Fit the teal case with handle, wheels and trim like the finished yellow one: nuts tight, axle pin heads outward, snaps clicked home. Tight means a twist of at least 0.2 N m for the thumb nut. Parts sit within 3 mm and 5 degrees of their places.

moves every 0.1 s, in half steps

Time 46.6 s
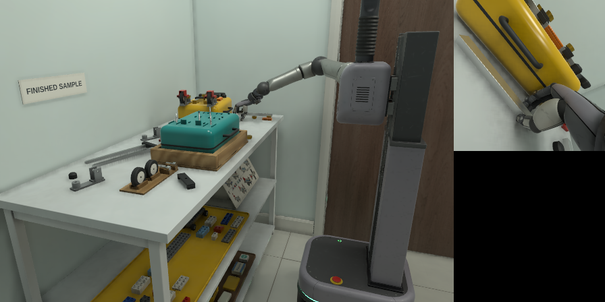C518 R514593677483599505405483527011t513526604i519550606m505549606r492534552e613526664

R565500475500506500500
R568500474t500516495i499491497r500500498
R563500475500504500500
R557500478500504500500
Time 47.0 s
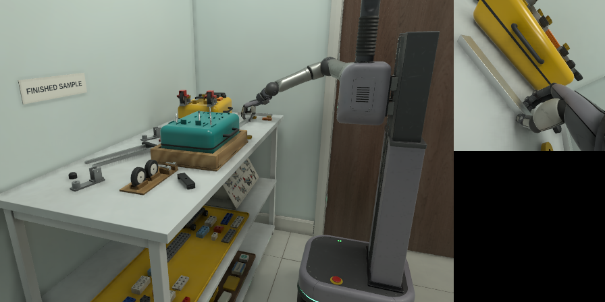C518 R525593673483598505406483530011t513526604i519550606m506549606r492534549e625528667

R542500481500504500500r500501498
R524500488
hold
hold
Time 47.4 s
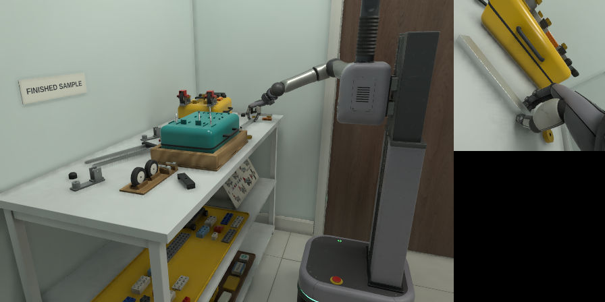C518 R530593671483598506407483532011t513526604i520550606m506549606r492535548e630529667

Rr500501499
hold
Rt500512497i499493498m499493497
Rt500504499i500498499m500498499
Rt500499500i500501500m500501500r500499501
Rt500498500i500502500m500502500
R500500498t500497500i500503500m500503500
Rt500495500i500504500m500504500
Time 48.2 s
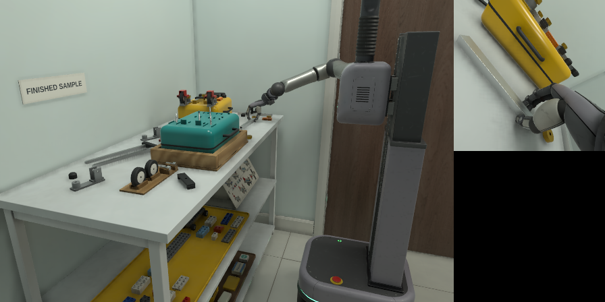C518 R530593671484598505407483532016t513525604i520553606m506552606r492535548e630529667

Rt500489500i500509500m500511499r500499503
Rt499488500i500507500m500508499r500499505
Rt499489500r500499505
Rt499491501r500500504
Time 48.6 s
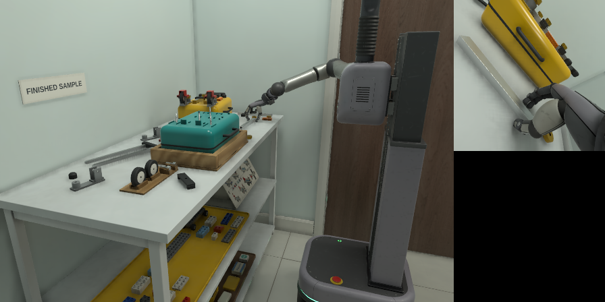C518 R530593671484598505407483532032t513516604i520561606m506561605r492533553e630529667

R500498498t499491500i500502499m500502500r500500503
R502486498t499491500
R501470496
R495452485496500497500t500499500i500501500r500500501
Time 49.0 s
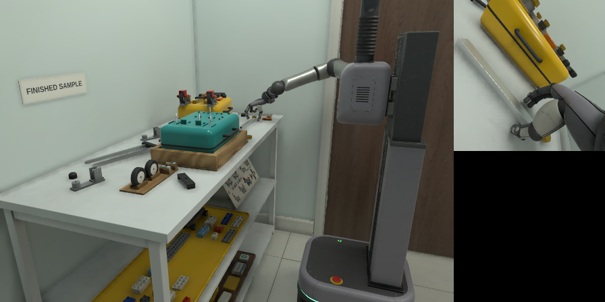C518 R531591671484599505407483532042t512508604i520562605m506563605r492534555e631529667

R487444469493498493500t501506501
R477450445484498487500t501508501e470480497
R470460428479498482500
R471474426479498482500t500503500
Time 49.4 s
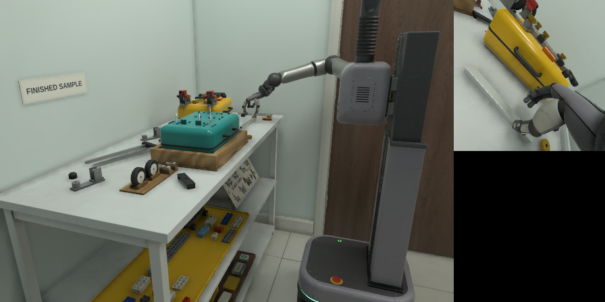C518 R528583664490599498406491532035t513515605i520563605m506563605r492534556e627526666

R477482437482500485500
R485488459
R494492479495500495500
hold
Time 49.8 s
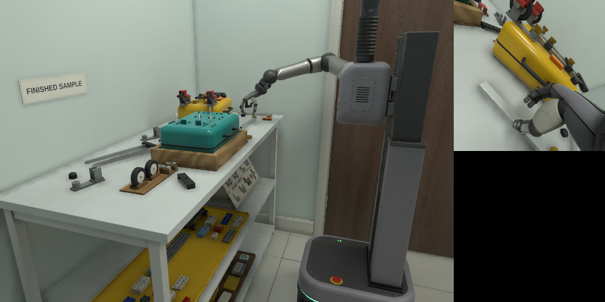C518 R525581656497599491405500532034t513516605i520563605m506563605r492534556e622522665

hold
hold
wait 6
R498516502500504500500
R493532503500508502500
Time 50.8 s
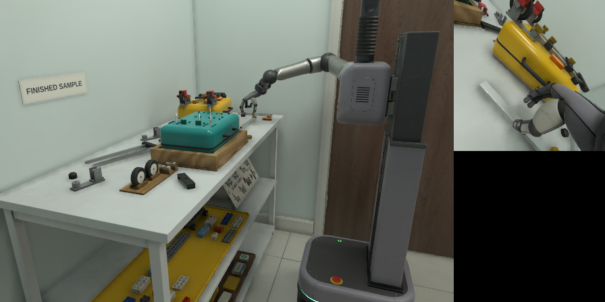C518 R525582656497599490406500533034t513516605i520563605m506563605r492534556e621522665

R493546505500508502500
R493550503500506500500t500505500i500497501m500496500
R498548502500504500500i500496501m500495500
R500542500t500505500i500495500m500495500
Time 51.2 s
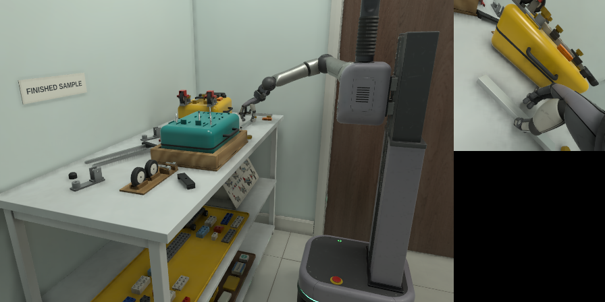C518 R524591656496599490407500536027t513520605i520560606m506559605r492534556e619524665

R500528498t500505500i500493500m500495500
Rt500505500i500493500m500495500
Rt500505500i500494500m500495500
Rt500505500i500493500m500495500
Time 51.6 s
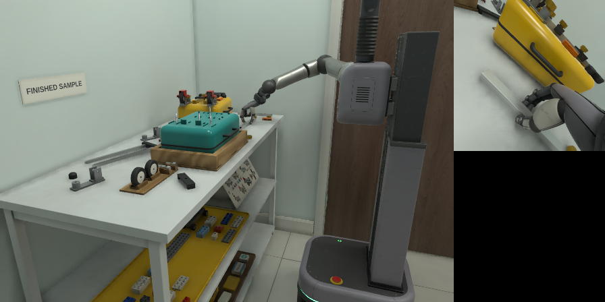C518 R524593656496599490407500536015t513525605i520552606m506553605r492534556e618525665

Rt500506500i500493500m500494500
Rt500501499i500499499m500494499
Rt500507498i499496498m499498499
Rt501514495i499494497m499497497r500500498
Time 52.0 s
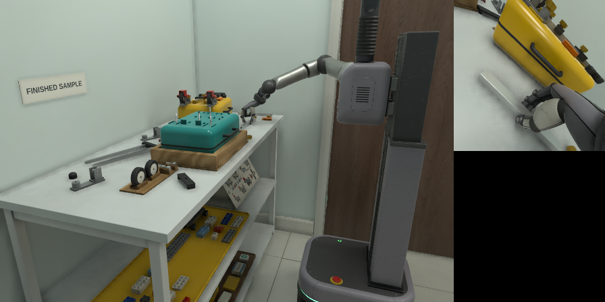C518 R524593656496599490407500536013t513525605i520550606m506550606r492534556e618525665

R501488496t502520493i498491497m499494496
R499468494r500500497
R495452483i498490497m500492497
R489448470r500500498
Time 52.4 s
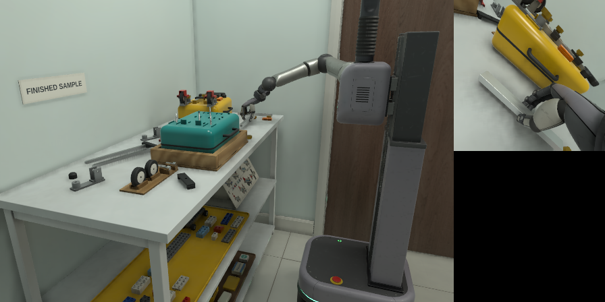C518 R523589655496599490407500537011t512527604i520550606m506551605r492534552e618524665

R480446442r500500498
R468440409500498502500e462472485
R459432381t502517494r500500498e443464476
R453426366e433458468
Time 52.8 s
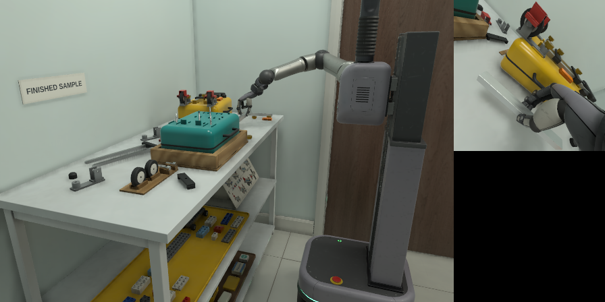C518 R518579640495599490407499536011t512527604i520550606m506551605r492534550e613519663

R450424359500498502500r500501498e421452455
R451422357e418450447
R450424359500496502500e420450439
R452426361r500501498e421454431
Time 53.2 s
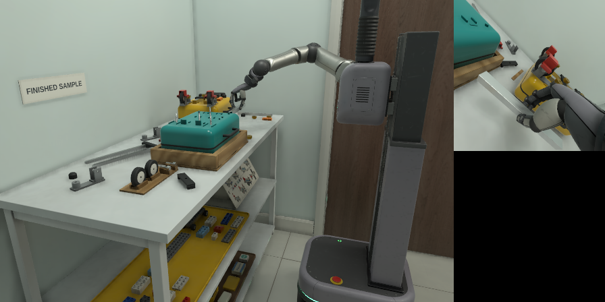C518 R509566617495599490406499535011t512527604i520550606m506551605r492535549e599511654

R458434374500498502500e431460433
R466446396500498502500e444468439
R473458414e455476447
R475470424500498502500e460484452
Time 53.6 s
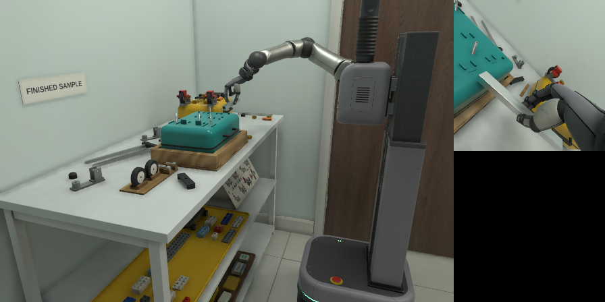C518 R504558600494599490406498534011t512527604i520550606m506551605r492535547e589505644

R469474411e452486440
R459476387499498504500e441488420
R452474361e431490396
R448474348e430496380
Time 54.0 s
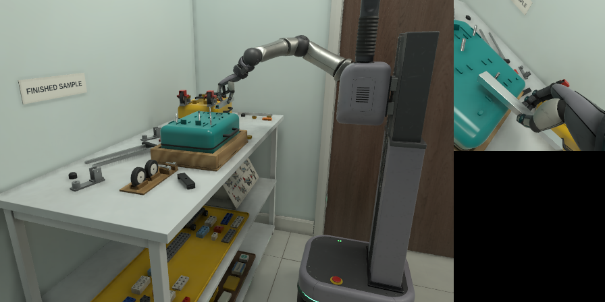C518 R497554582493599489406497533011t512527604i520550606m506551605r492535547e580503632

R447476344500498502500e434506368
R447486344500496502500e442516361
R453498357499496504500e451526367
R461508381e466530386
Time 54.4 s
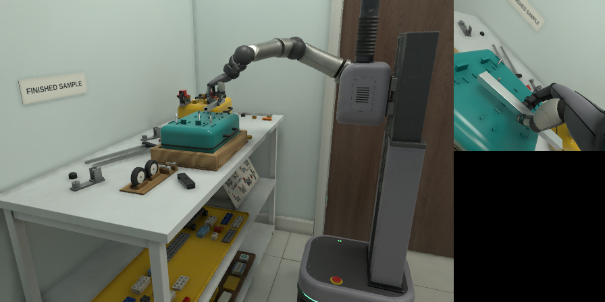C518 R488552557493599489405496531011t512527604i520550606m506551605r492535547e570505609

R471516411e477532413
R482524442
R490524466
hold
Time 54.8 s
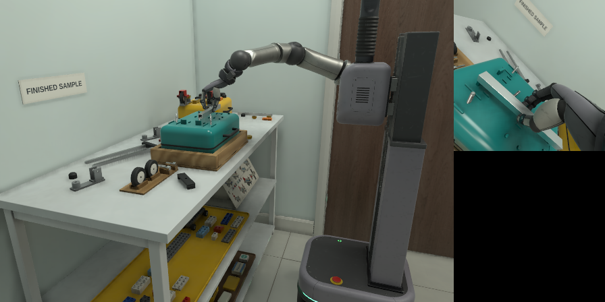C518 R484556547492599489405496531011t512527604i520550606m506551605r492535547e566510597

Rt503517494m499492496r500501500
hold
hold
hold
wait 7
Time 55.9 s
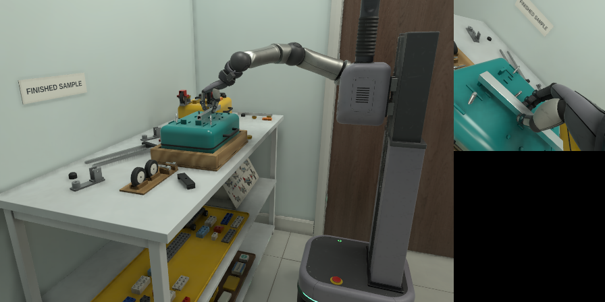C518 R484556547492599489405495531011t513527604i520550606m506550605r492536547e566510597

hold
R502498500
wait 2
R502506513495504485500
R502514525487508469500
R500518524485508461500
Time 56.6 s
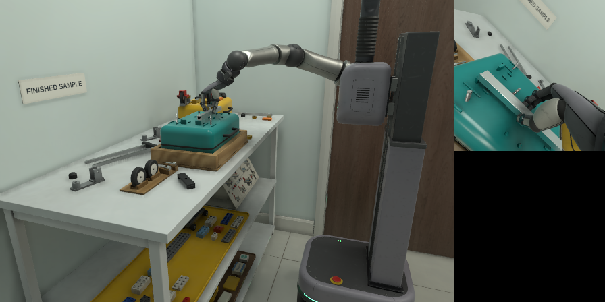C518 R484558549501599485406506534011t513527604i520550606m506550605r492536547e566512597

R499516514486504463500
R501514504490502474500
R502512500
hold
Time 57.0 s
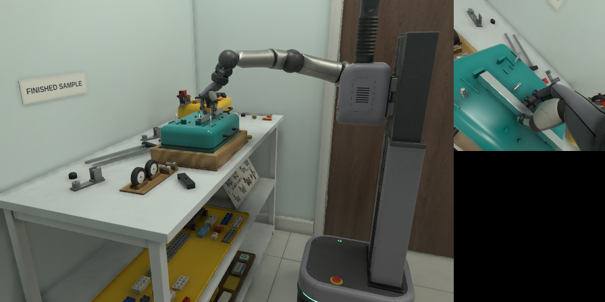C518 R485560550515597480408521534011t513527604i520550606m506550605r492536547e564517592

R500502500
R498502500
R496502501
R493500503m499494498
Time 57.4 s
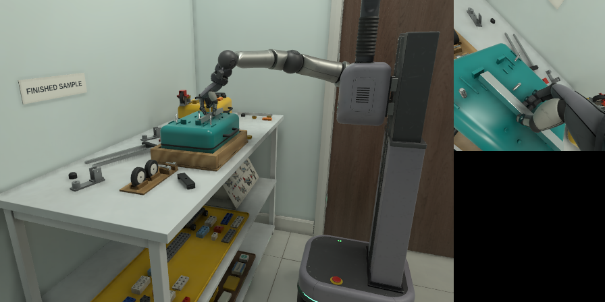C518 R484560550515597480409521534011t513526605i520550606m506550604r492536547e564517592

R491500503502500502500
R496500499506500513500
R501502496510500526500
R507502495512500535500e507468550
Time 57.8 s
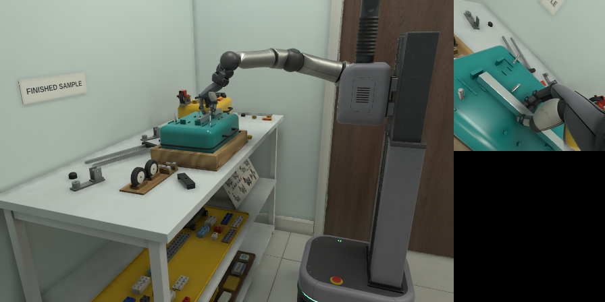C518 R483560550507598483407512535011t513526605i520549606m505550605r492536547e564516593

R509502494512500537500
R507504493509500528500
R506504491
R504504491
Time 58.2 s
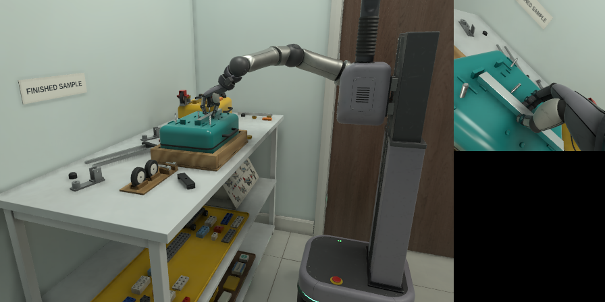C518 R484561550492599488406497535011t513526605i520549606m505550605r492536547e566512598

hold
hold
R503504494
hold
R503504496
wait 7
R503494496498500498500
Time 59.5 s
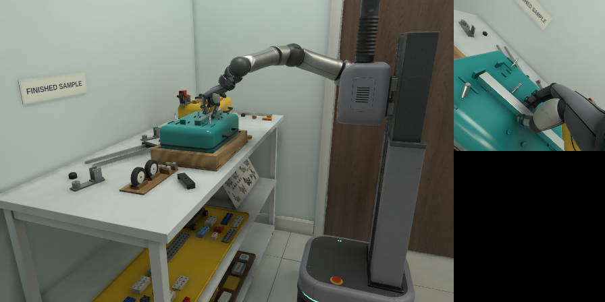C518 R484561549491599489406496535011t513526604i520549606m505550605r492536547e566511598

R502484498496500497500
R502474502494500497500
R503468507492500497500
R503476509
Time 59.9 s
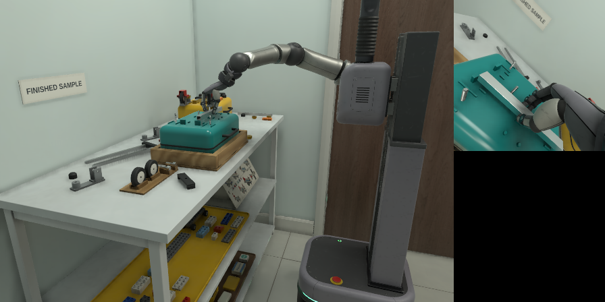C518 R484558549493599486406498535011t513526604i520550606m505550605r492536547e566510599

R501486504
hold
hold
hold
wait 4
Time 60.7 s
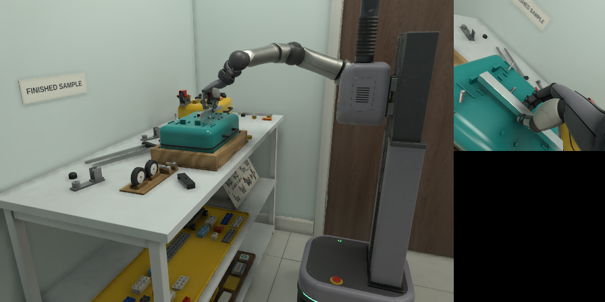C518 R484556550494599485406499535011t513526604i520550606m505550605r492536547e566510599

R500506500498500487500
R500512502496500475500
R498516502494500466500
R498516502492498466500t502517495i498489496
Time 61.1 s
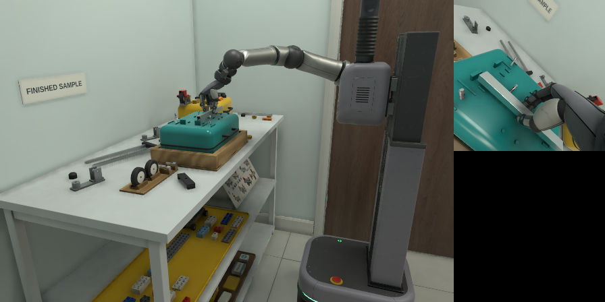C518 R484558550507598483407513535011t513526604i520550606m505550605r492536547e565513596

R500514500492498476500
R502512498
hold
R502502500
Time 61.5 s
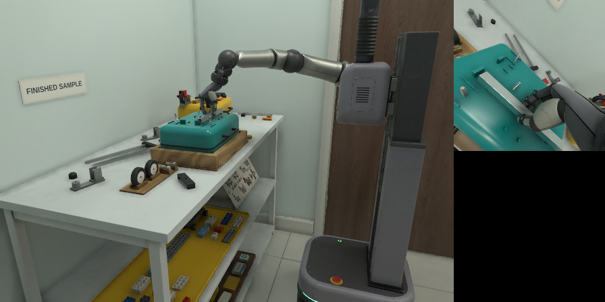C518 R484560550515597480408521534011t512526605i520549606m505550605r492536547e564517592

R498500502
R495500503
R493500503
R493500503502500502500
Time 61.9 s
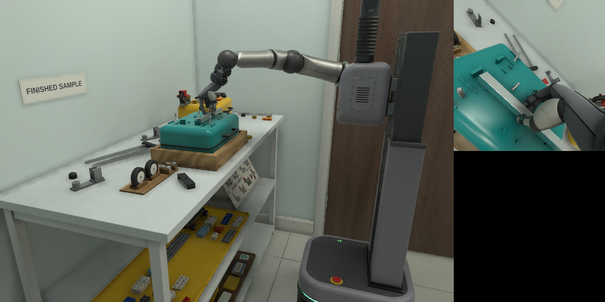C518 R484560551515597480408521534011t512526605i520549606m505550605r492536547e564517591

R496500499506500513500
R501500496510500524500t502518494m500495498
R506500491512502535500e509468542
R508502489512502537500
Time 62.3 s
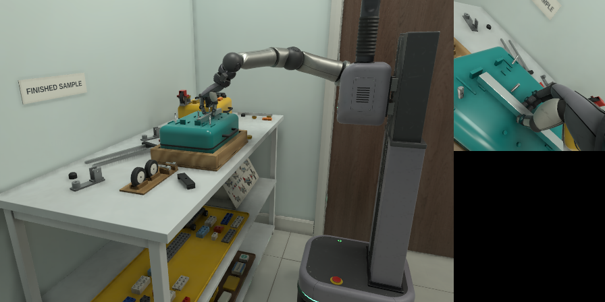C518 R483560550501599485407507535011t512525605i520549606m505549605r492536547e565514595

R506502489507500528500
R504502489
R502502490
R502502490
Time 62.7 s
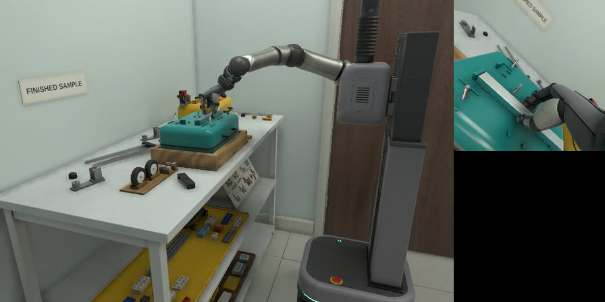C518 R484561549492599488406497535011t512526605i520549606m505549605r492536547e566511597

R501504494
R503504496
hold
hold
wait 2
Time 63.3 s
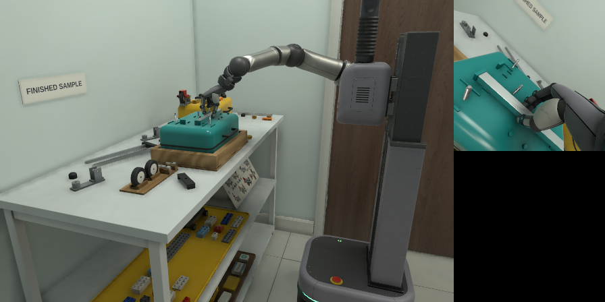C518 R484561549492599488406497535011t512526605i520549606m505550604r492536547e566511597

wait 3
Rm500496499
hold
hold
R502492500500500500500
R504482503500498502500
R505474507497498506500
R506470511495496507500
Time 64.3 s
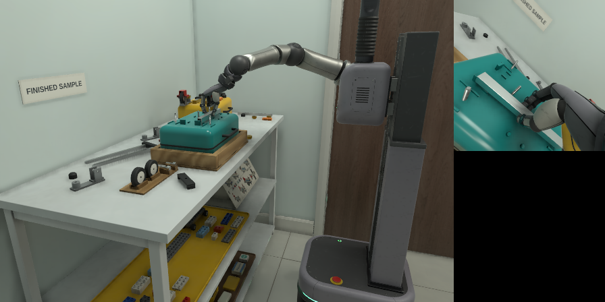C518 R484559549491599487406496535011t512526605i520549606m506551605r492536547e566510598

hold
Rt504518494m499494498
R502494500
hold
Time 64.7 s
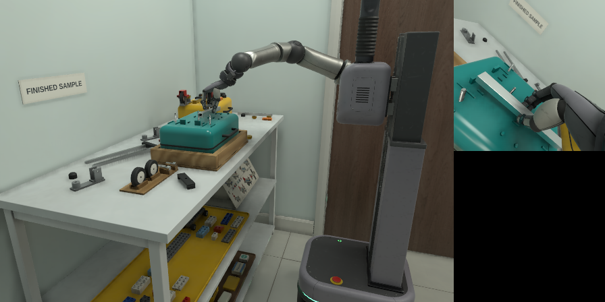C518 R484557550489598485406494533011t512526605i520549606m505550606r492536547e567508601

hold
R502498500
hold
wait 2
R498506500502506480500
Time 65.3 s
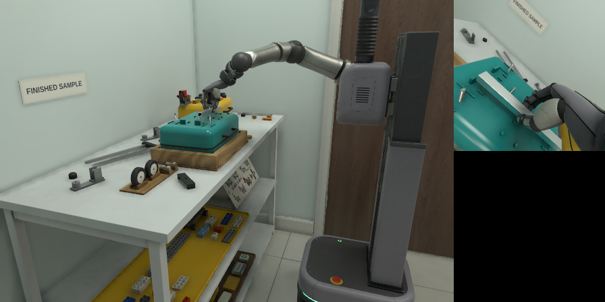C518 R484556550489598485406495533011t512526605i520549606m505550606r492536547e567508601

R496512501501510462500
R496516499496508453500
R498516498493502458500
R502514498493500472500
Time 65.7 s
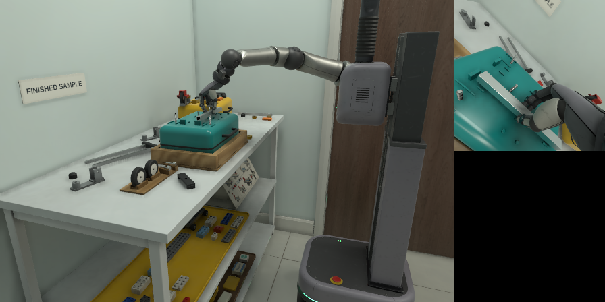C518 R484559550510598484409516537011t512526605i520549606m505550606r492536547e565515591

R502512500
hold
R500504500
R498502502
